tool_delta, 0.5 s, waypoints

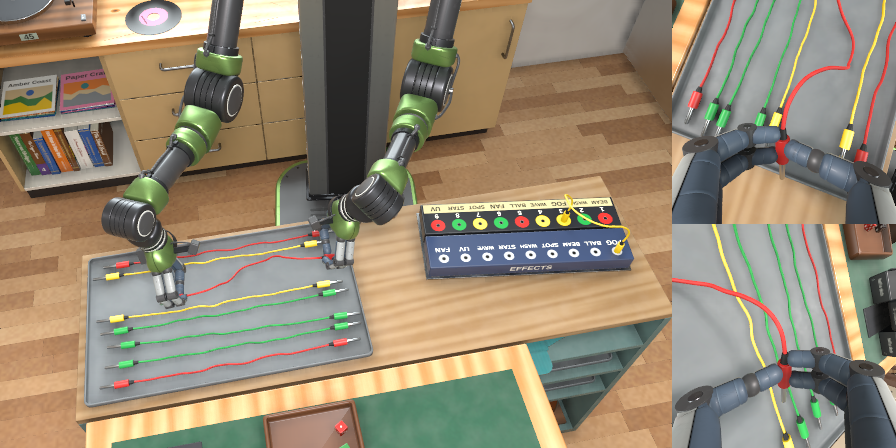R -326 1207 683, 25 84 -48, -3 -49 -87, 4, tips 0 -10 125, 12 11 130, -12 11 131. L -23 1197 778, -31 91 -26, -42 12 90, 4, tips 0 9 126, 12 -11 131, -12 -12 131. Base. Camera 1269, 0 81 59, 100 0 0

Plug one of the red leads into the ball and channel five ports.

R666529508477549536496t500517489i500484490m500483489 L443451420517555471496t500484488i500516490m500518490 B500500500
